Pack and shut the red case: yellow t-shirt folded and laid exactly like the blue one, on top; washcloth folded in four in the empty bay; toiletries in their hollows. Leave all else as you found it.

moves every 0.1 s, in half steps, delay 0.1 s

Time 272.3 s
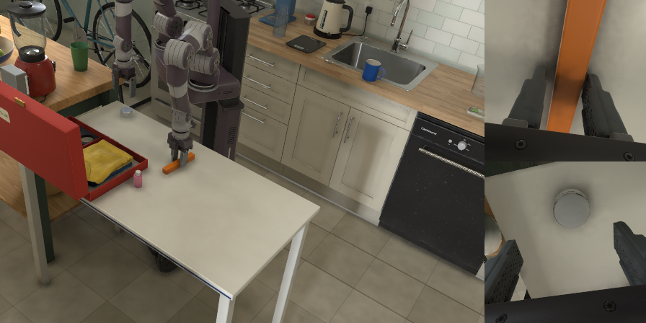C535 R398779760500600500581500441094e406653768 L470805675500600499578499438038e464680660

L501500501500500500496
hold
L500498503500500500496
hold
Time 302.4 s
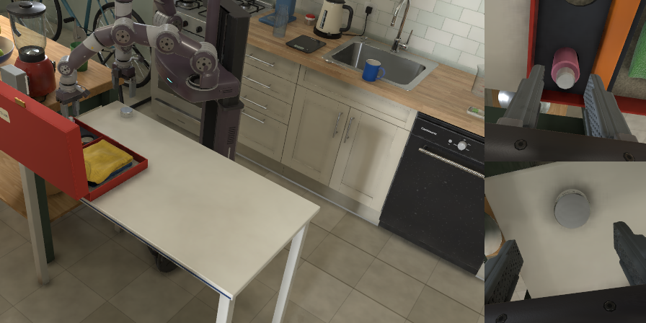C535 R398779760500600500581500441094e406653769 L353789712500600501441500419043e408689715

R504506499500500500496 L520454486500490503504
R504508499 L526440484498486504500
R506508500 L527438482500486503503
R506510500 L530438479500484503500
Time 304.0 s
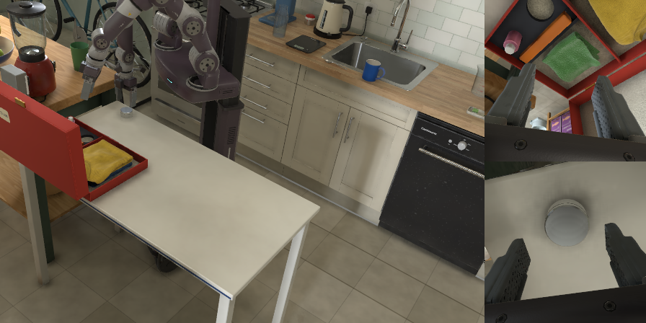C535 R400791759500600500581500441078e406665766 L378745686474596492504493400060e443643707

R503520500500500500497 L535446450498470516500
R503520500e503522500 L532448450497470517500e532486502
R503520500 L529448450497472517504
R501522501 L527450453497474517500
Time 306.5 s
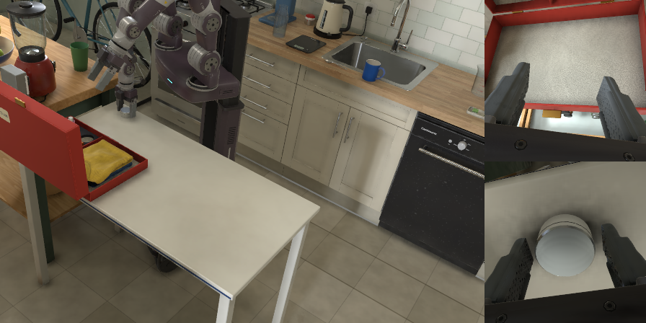C535 R400805759500600500581500441072e406678766 L393718658452582468555500417071e469633710

R501500501500500500492
hold
R501498501500500500492
hold
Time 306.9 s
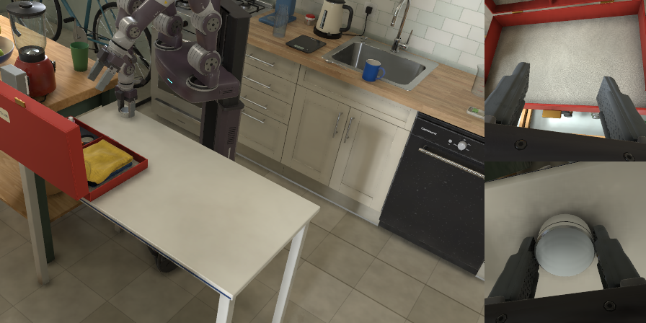C535 R400805759500600500581500441056e406678765 L393718658452582468555500417071e469633710

hold
hold
R501498501500500500492
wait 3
R501478501499500501500
R500456500
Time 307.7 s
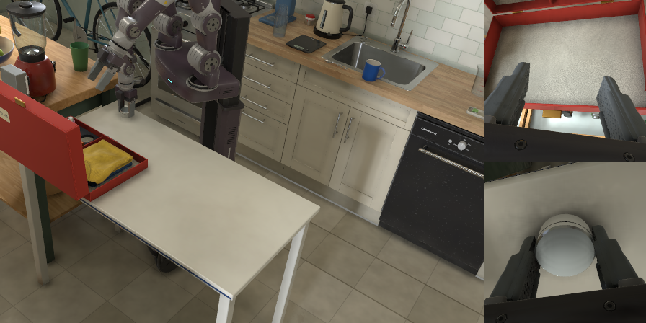C535 R400804759500600500581500441054e405678765 L393718658452582468555500417071e469633710

R501448499
R500450494500502500500e500454497 Le500502500
R492452480e488454478 Le500504500
R485456467e484458468 L500498500e501504501
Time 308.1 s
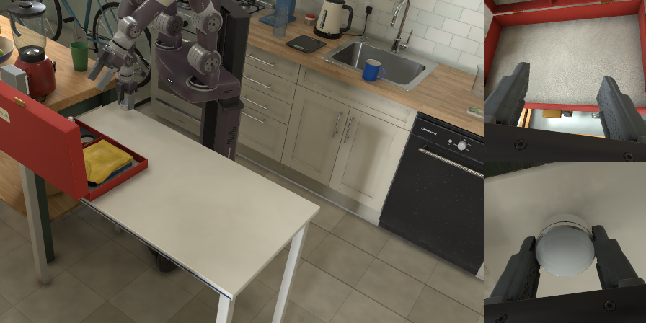C535 R400794758500600499580500440054e407669767 L393717658452582468555500417071e469633710

R476462451e491478481 Le499498499
R470468443e502480482 Le499498499
R469476438
R472488439
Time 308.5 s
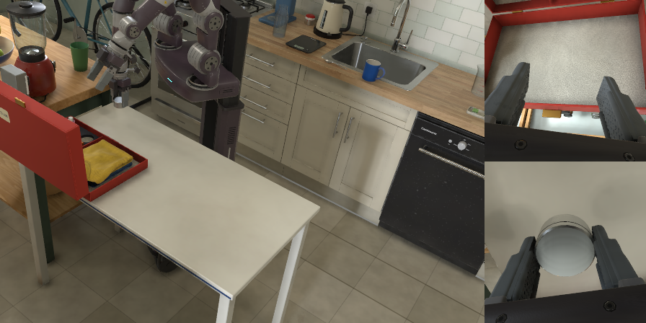C535 R394786747500600500580500440054e406662762 L392718658452582468555500417071e469633710

R470494437
R470496434
R470498434
R470498434
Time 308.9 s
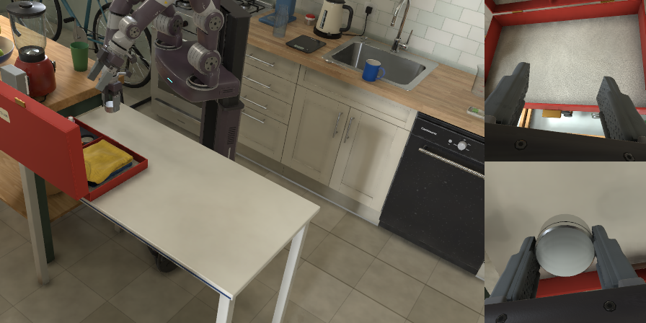C535 R388785733500600500580500440054e405664757 L392717658452582468555500417071e469633710

R470496434
R468496434
R469498436
R470498440
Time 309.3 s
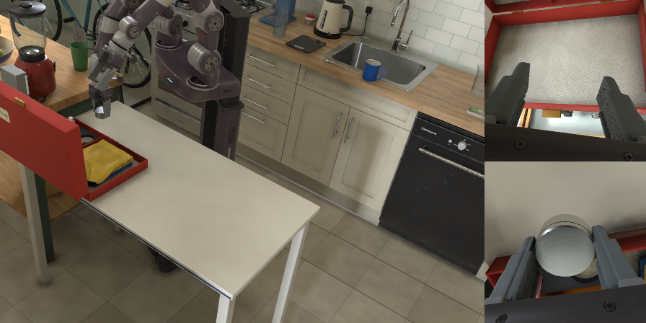C535 R381785719500600500580500440054e403669751 L393717658452582468555500417071e469633710

R474498444
R476498449
R476504454
R476510457
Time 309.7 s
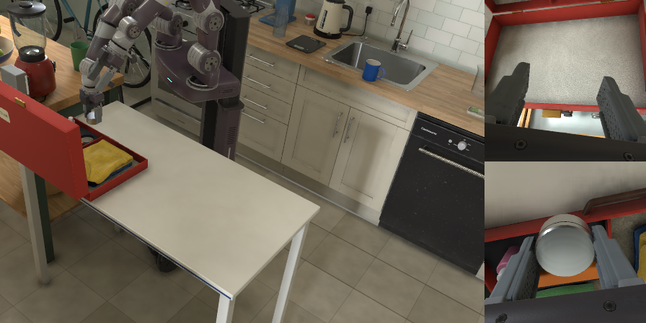C535 R375785707500600500580500440054e401675746 L393717658452582468555500417071e469633710

R480520461
R482524467
R491516481
hold
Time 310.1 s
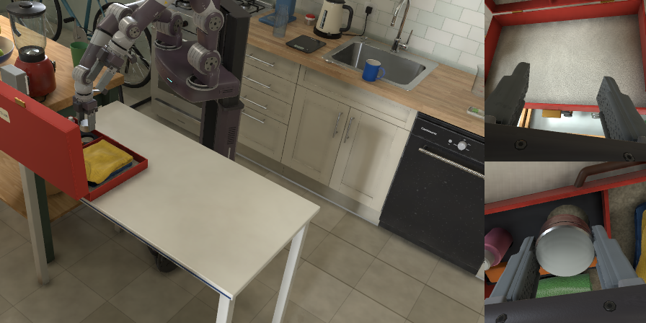C535 R371789699500600500580500440054e399684742 L393717658452582468555500417071e469633710

hold
hold
R500508503 Le503512503
R500520500
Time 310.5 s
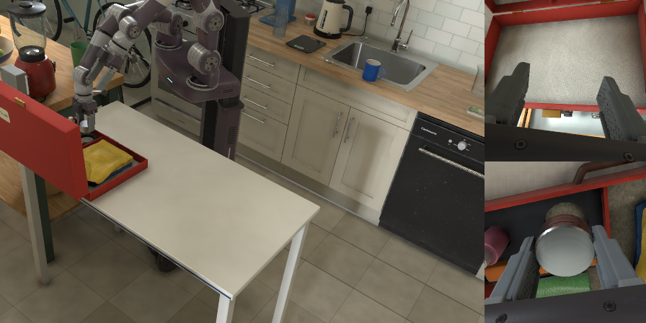C535 R371790698500600499580500440054e399685742 L393717658452582468555500417071e469633710

R500526500
R500524500500498500500
R501526501
R501520501
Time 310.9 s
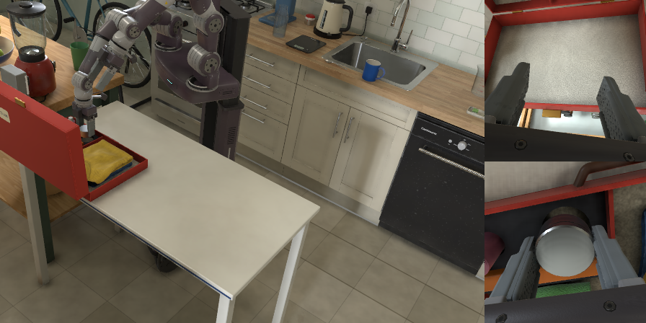C535 R371796698500600500581500441054e399690741 L393717658452582468555500417071e470634710

R501512501
hold
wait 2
R501500501
R501504501
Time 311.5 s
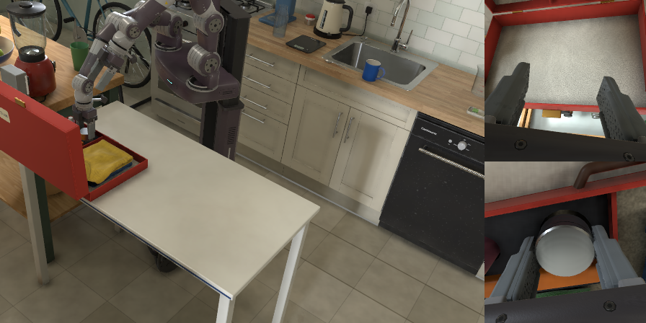C535 R371798698500600500581500441054e398693740 L393717658452582468555500417071e470634710

R501506501
R500508503
R500508503
R503510503
